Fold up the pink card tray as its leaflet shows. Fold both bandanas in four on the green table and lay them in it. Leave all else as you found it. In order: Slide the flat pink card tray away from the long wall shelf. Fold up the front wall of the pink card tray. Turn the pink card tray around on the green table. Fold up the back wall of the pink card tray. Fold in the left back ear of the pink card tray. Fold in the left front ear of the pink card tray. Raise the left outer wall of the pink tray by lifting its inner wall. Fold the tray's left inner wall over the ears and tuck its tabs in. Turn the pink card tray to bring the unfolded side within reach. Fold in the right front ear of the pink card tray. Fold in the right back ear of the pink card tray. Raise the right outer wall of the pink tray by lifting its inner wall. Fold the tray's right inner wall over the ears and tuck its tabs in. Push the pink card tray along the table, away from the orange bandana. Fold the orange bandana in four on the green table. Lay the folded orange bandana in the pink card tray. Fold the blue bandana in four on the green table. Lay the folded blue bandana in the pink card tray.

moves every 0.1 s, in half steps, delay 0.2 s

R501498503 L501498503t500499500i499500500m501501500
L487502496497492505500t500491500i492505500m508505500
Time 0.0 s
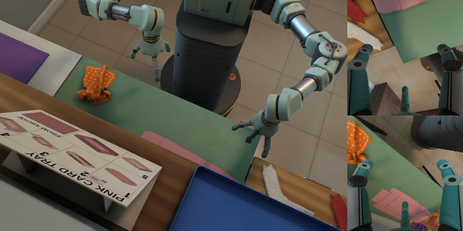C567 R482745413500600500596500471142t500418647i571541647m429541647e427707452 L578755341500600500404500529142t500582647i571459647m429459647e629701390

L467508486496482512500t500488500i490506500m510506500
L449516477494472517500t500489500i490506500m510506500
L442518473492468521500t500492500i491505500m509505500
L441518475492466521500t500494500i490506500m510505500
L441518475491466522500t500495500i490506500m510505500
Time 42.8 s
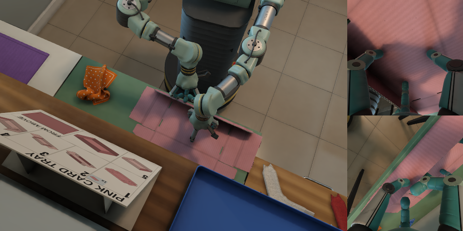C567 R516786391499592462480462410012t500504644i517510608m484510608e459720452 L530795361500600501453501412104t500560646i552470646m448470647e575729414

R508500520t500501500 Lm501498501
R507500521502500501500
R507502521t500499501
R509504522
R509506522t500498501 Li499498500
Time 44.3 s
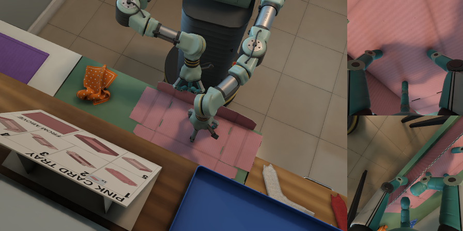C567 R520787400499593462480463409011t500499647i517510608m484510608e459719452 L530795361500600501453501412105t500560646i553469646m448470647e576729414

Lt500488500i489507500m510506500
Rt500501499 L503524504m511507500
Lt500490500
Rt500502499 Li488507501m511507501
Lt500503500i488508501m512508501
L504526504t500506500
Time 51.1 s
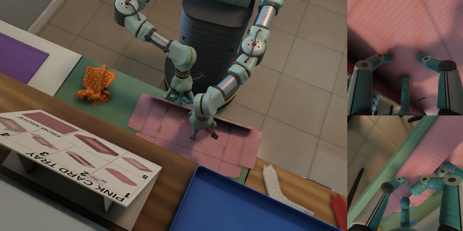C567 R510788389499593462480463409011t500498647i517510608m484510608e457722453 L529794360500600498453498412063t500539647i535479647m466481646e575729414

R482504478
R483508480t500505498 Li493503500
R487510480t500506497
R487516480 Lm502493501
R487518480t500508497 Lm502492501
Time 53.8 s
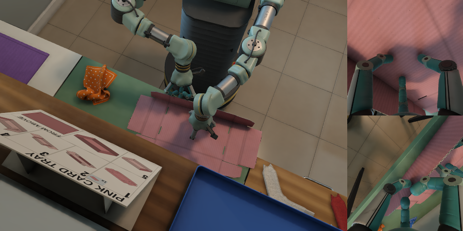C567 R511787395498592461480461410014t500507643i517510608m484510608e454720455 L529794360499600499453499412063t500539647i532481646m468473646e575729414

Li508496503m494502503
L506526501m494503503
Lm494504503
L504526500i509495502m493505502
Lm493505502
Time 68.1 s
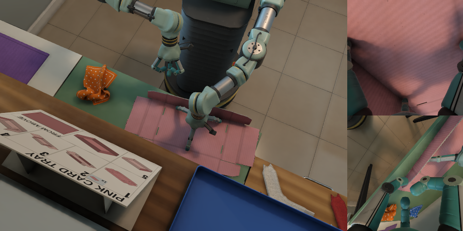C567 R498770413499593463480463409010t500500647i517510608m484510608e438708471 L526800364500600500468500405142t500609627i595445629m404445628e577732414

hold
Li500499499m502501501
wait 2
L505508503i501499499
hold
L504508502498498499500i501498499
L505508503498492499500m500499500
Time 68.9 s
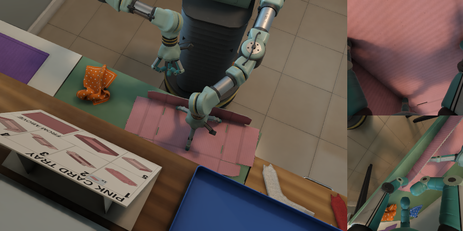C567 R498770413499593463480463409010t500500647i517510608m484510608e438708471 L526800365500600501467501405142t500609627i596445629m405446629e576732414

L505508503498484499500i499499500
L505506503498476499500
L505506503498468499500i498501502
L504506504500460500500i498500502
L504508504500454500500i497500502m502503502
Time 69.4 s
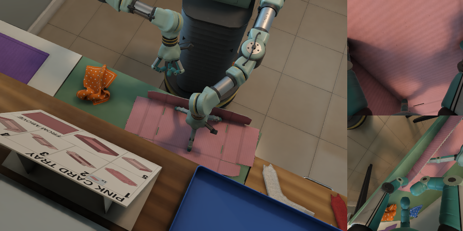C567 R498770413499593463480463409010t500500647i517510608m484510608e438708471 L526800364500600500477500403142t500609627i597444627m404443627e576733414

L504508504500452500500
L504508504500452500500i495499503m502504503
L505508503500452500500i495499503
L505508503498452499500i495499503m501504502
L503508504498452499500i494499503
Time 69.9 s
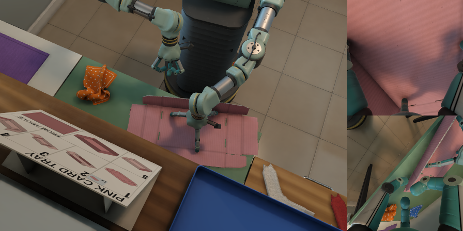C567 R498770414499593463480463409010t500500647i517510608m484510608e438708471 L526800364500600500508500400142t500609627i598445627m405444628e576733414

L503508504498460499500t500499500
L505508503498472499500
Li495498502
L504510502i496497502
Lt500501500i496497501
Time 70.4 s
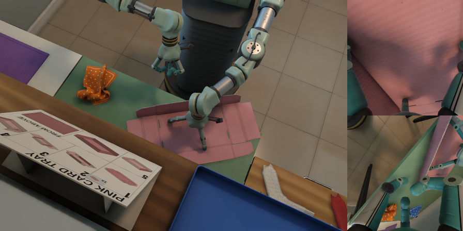C567 R498770413499593463480463409010t500500647i517510608m484510608e438708471 L526800365500600501534501406142t500608627i595446629m404445628e575733414

Li496496501
hold
L503508504
L503508504498488499500
L503508504498478499500
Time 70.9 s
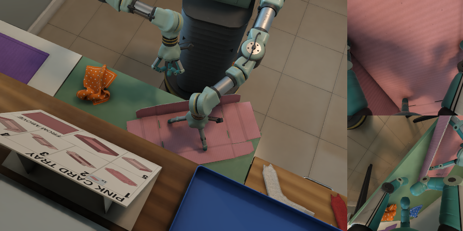C567 R498770413499593463480463409010t500500647i517510608m484510608e438708471 L526800364500600501534501406142t500609627i596445629m404445628e575733414

L503508504498468499500
L504508502498462499500
L505508503498456499500
L505508503498454499500
L504508504498452499500
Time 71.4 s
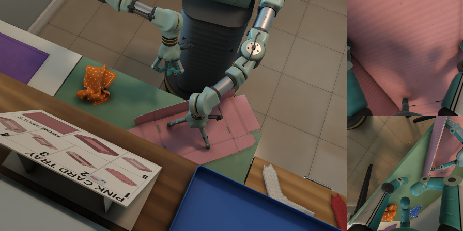C567 R498770413499593463480463409010t500500647i517510608m484510608e438708471 L526800364500600501553501415142t500609627i595445629m404445628e575733414

L503506504498450499500
L504506502498450499500i497498501
L505508503498450499500
L505508503498452499500
L504508504498452499500t500499500
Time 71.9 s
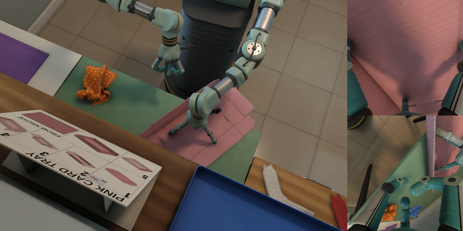C567 R498770413499593463480463409010t500500647i517510608m484510608e438708471 L526800364500600501576501435142t500609627i595444629m404445629e576733414

L503506504498452499500
L504508502498450499500
L504508502499450497500i498499501
L504508504499450497500
L504508504498452499500
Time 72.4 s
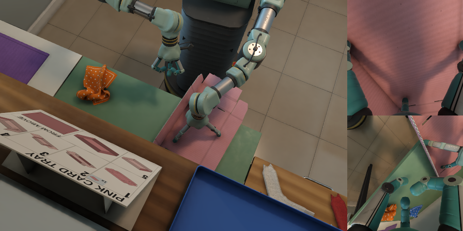C567 R498770413499593463480463409010t500500647i517510608m484510608e438708471 L526800364499600500594501465142t500608627i595444629m405445629e576734414

L507508504500452500500t500501500
L505508503501452498500m501502501
L504508504501452498500
L504508506501456498500
L506508505501464498500i497499502
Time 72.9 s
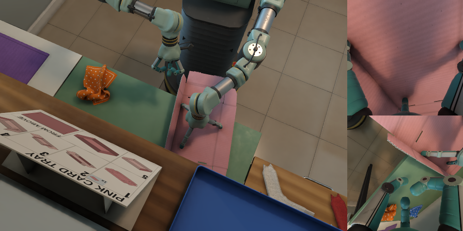C567 R498770413499593463480463409010t500500647i517510608m484510608e438708471 L526800364499600500600501499142t500609627i596444628m405445629e576734414

L506508505501476498500
Lm500501500
L504508504501492498500m499501500
Li496500502
hold
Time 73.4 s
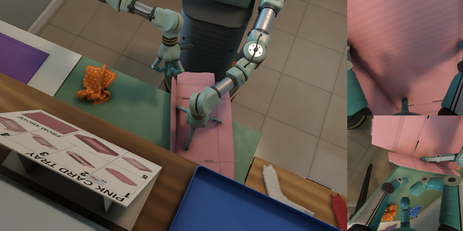C567 R498770413499593463480463409010t500500647i517510608m484510608e438708471 L526800364499600499598501517142t500610627i597444628m406445629e577735414

hold
L505508503499488497500i497500502m500502501
L507508504499480497500t500499500
L506508505499470497500
L505506507499462497500
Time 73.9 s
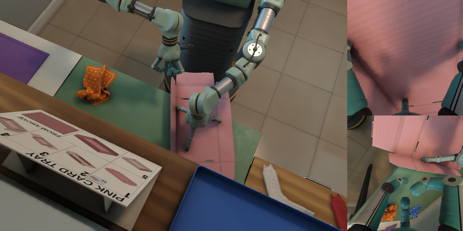C567 R498770413499593463480463409010t500500647i517510608m484510608e438708471 L526800365499600500598501522142t500610627i595445629m403445628e576735414

L503508508499456497500m502502502
L503508508498454499500
L503508508498454499500m503502503
L504508506499454497500i496498502
L504508506501452498500m502501502
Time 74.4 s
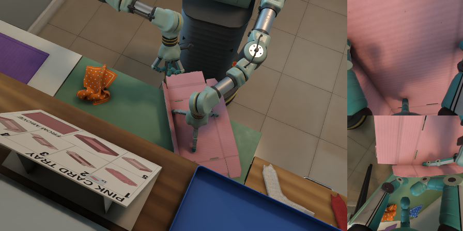C567 R498770413499593463480463409010t500500647i517510608m484510608e438708471 L526800365499600500589501546142t500608627i596446629m404445628e577735414

L504508506501452498500
L503506508501452498500t500501500
L503508508499454497500i496498502
L505508507499454497500i496497502m503503503
L505508507501452498500
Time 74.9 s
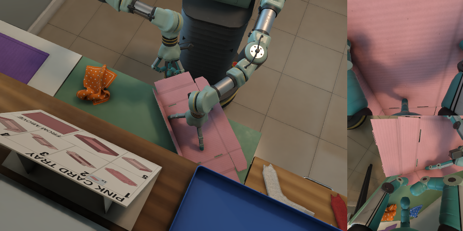C567 R498770413499593463480463409010t500500647i517510608m484510608e438708471 L525800366499600500569500572142t500609627i596446629m404444628e578736414

L505506507501452498500m502503503
L503508508501454498500
L504508506501458498500m501504502
L504508504503466499500i496500502
L505508503503478499500
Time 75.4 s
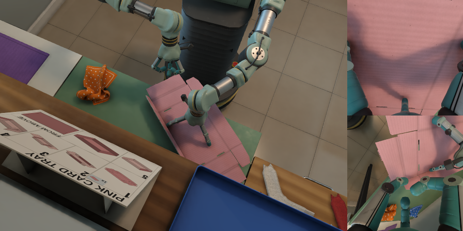C567 R498770413499593463480463409010t500500647i517510608m484510608e438708471 L525800367500600499543501590142t500610627i596444628m404444628e579738414

Lt500499500
hold
hold
L507496504t500495504i494503504m505504504
L509480504t500487511i488507509m512507509
L508466506i489508509
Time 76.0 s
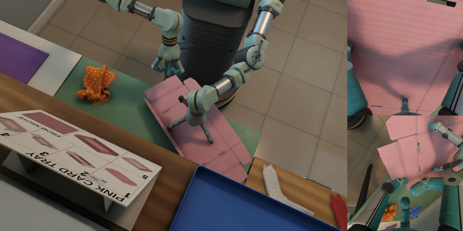C567 R498770413499593463480463409010t500500647i517510608m484510608e438708471 L525800367499600499533501594142t500609627i594445629m405445629e577743416

L506456505500498500500t500488510i490507508m511506508e496484496
L504458506500512500500t500488508i492506506m509505506e491478496
L503466504501528498500t500488507i488507508m511506508e489470499
L503480504501540498500t500489506i489506507m510506507e492470498
L504490502500542500500t500492504i491505506m509505506e495478497
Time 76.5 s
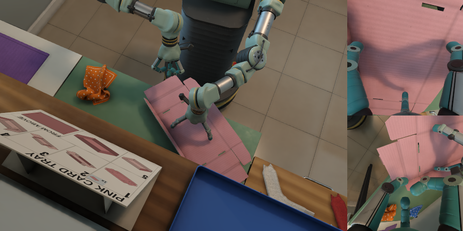C567 R498770413499593463480463409010t500500647i517510608m484510608e438708471 L525793368500600500533500594142t500593640i581453639m418453639e578741414

L504496502500542500500t500494503i492505503m509506504e496484500
L504496502500542500500t500495501i491506501m509505502
L503496504500542500500t500495500i489506500m511507500
L504496504500542500500t500494500i490505500m510505500
L504498504500542500500t500491500i490505500m509505500
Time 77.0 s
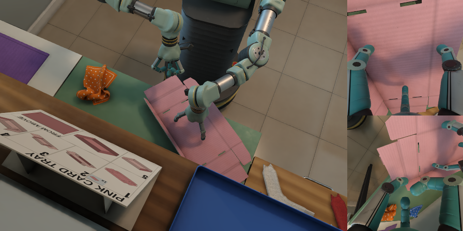C567 R498770413499593463480463409010t500500647i517510608m484510608e438708471 L525791367501600500562499579140t500580647i567461647m432461647e579736413

L504498502500542500500t500490500i490506500m510506500e495488502
L503498504500542500500t500491500i490506500m510506500
L503496504500542500500t500492500i490506500m509506500
L503496504500544500500t500493500i496503500m509505500
L503498504500544500500t500492500i496503500m504502500
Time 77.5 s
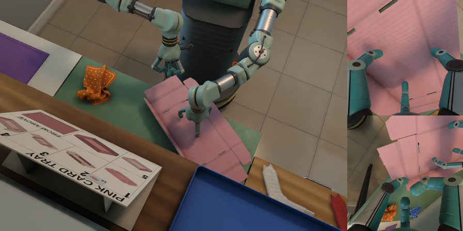C567 R498770413499593463480463409010t500500647i517510608m484510608e438708471 L525791368501600500584499554108t500567647i552470647m448470647e579734413

L503498504500542500500t500491500i497502500m504502500
L503498504500542500500t500491500
L504496502500542500500t500497500i493504499m508504499
L504496502500542500500t500487499i479512496m522513496
L503496504500542500500t500498500i499500500m500500499
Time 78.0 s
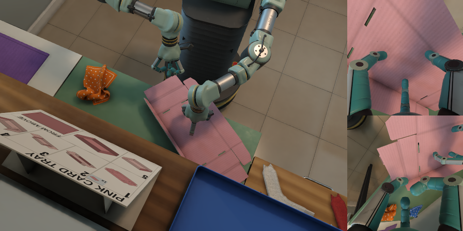C567 R498770413499593463480463409010t500500647i517510608m484510608e438708471 L525791368501600500597499522089t500554647i545474647m455474647e580733413

L503496504499542502500t500498500i505497501m495497501
L503498504499542502500
L504498502500542500500
L504498502500542500500m498499500
L503496504500542500500
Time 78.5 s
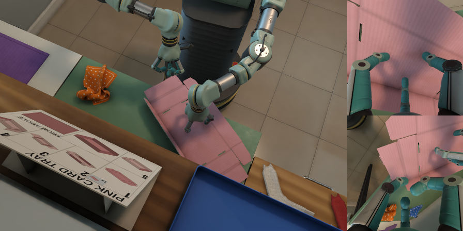C567 R498770413499593463480463409010t500500647i517510608m484510608e438708471 L525791368501600499599499489080t500549647i541476647m459476647e581732412

L503498504500542500500
L503498504500542500500
L503498504500542500500
L503496504500542500500
L504496502500542500500
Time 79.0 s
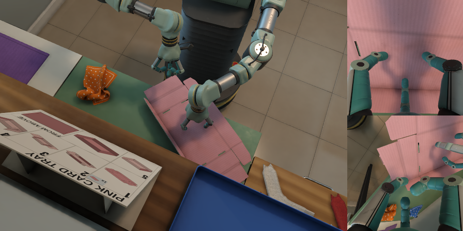C567 R498770413499593463480463409010t500500647i517510608m484510608e438708471 L525791368501600499590499456083t500549647i543475647m457475647e581731412

L504496502500542500500
L504496502500542500500
L504496502499542502500
L502498501499542502500
L503498499498542504500
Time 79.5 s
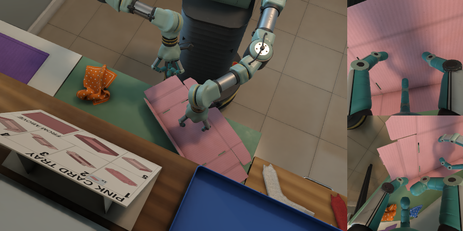C567 R498770413499593463480463409010t500500647i517510608m484510608e438708471 L525791368500600499570499429083t500549647i543475647m457475647e581730412

L500496496498544504500
L501494494496544504500
L500494491496542504500
L501496489493542505500
L499496488492542507500
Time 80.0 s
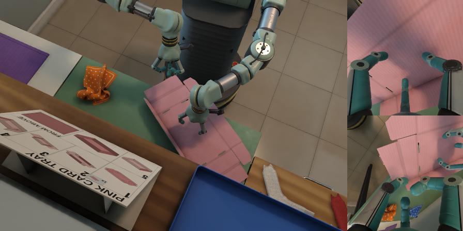C567 R498770413499593463480463409010t500500647i517510608m484510608e438708471 L525791366498600498542499409083t500549647i543475647m457475647e582729412

L500494487492542507500
L498494486492542507500
L499494484490542506500
L497494483489542508500
L499494484489542508500
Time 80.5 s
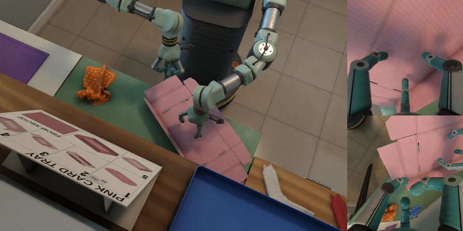C567 R498770413499593463480463409010t500500647i517510608m484510608e438708471 L524790362491599494507494400083t500549647i543475647m457475647e585729411

L499494484487542507500
L499494484486542506500
L499494484487540504500
L499494484487540504500
L498494486487540504500
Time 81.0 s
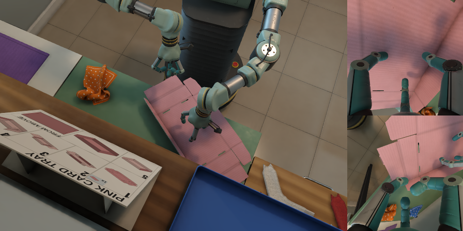C567 R498770413499593463480463409010t500500647i517510608m484510608e438708471 L523790358484598489477485404083t500549647i543475647m457475647e587730410

L498494486487542504500
L499494488486542502500
L501494489487540500500
L500494491485540499500
L501494494485540499500
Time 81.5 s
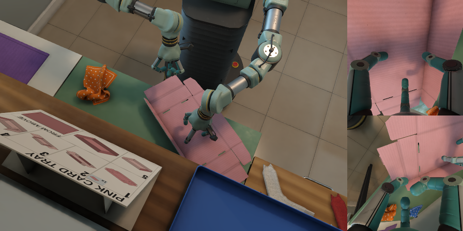C567 R498770413499593463480463409010t500500647i517510608m484510608e438708471 L522789354477596486448475418083t500549647i543475647m457475647e589730410

L502496496487540498500
L503498499488538496500
L502508501493526496500
L501518503
L501522503
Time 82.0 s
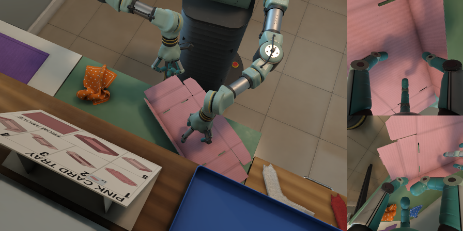C567 R498770413499593463480463409010t500500647i517510608m484510608e438708471 L522789352473595484425469442083t500549647i543475647m457475647e590730409

L503518504
L503510504
hold
hold
hold
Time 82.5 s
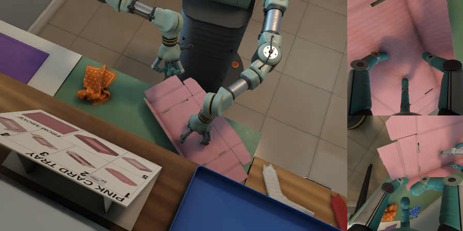C567 R498770413499593463480463409010t500500647i517510608m484510608e438708471 L522792352473595483422469446083t500549647i543476647m457475647e589732410

hold
L503508504
L503514504i500498500
L503520504m499500500
L501522503
L501524503
L501526503m500498501
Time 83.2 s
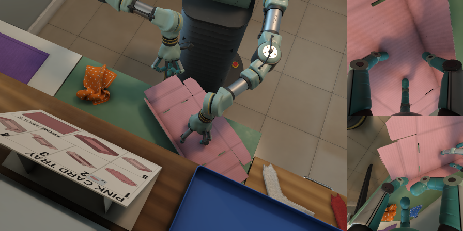C567 R498770414499593463480463409010t500500647i517510608m484510608e438708471 L522792352474595483422469447083t500550647i543476646m457476646e589732410

L501528503i501496502m500498501
hold
L501530503i501495502m500497501
hold
Lm500496502
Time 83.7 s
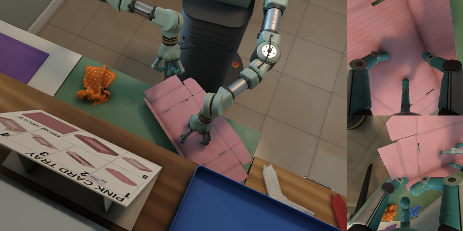C567 R498770414499593463480463409010t500500647i517510608m484510608e438708471 L522793352474595483421469447082t500550647i543477645m456477646e588732410

Li501494503
hold
Li502493503m500495502
hold
R505500498 Lm501495502
R519504498498506499500 Li502492502
R535508497497512496500
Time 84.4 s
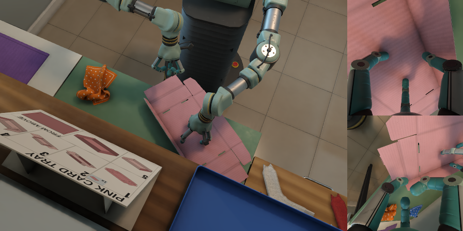C567 R498770414499593463480463409010t500500647i517510608m484510608e439708471 L522792352474595483421469447082t500550647i543477647m456476646e588732410

R547512496498516495500 L501532503i502492501m500495501
R551512496498518495500
R553514497498518495500
R553514497496516494500 Li502492501
R551514496496516494500 L503532504
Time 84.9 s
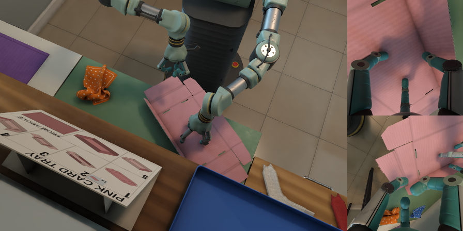C567 R505772413498592462471463412010t500500647i517510608m484510608e443710466 L522792352474595483421469447083t500550647i543476647m457475647e587732410

R550512498498516495500 Lm499495501
R550512498498518495500 Li502492501
R550514498498518495500
R551514496496516494500
R549514496496516494500 L503532504501500503500
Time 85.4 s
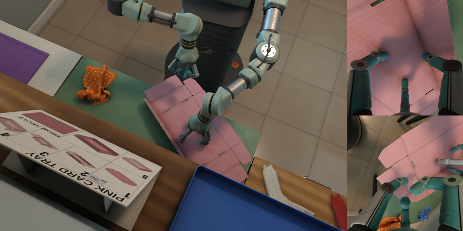C567 R516775413497592460458463417010t500500647i517510608m484510608e452712457 L522792352474595483421469447083t500550647i543475647m457475647e587732410

R549514496498516495500e542526470
R550514498498518495500e544524471
R550514498498518495500 Li502492501m498495501
R550514498496516494500
R549512496498516495500
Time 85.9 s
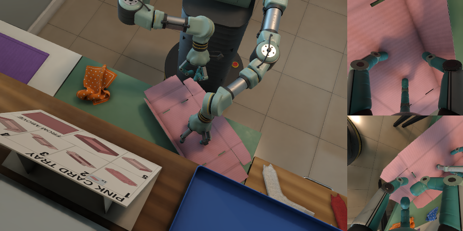C567 R529779413496591459444463426010t500500647i517510608m484510608e465717449 L522792352474595483421469447083t500550647i543475647m457475647e587732410

R549514496498516495500
R544520493498512495500
R537530489
R532536485 Li503491501
R531536482 Lm498494501
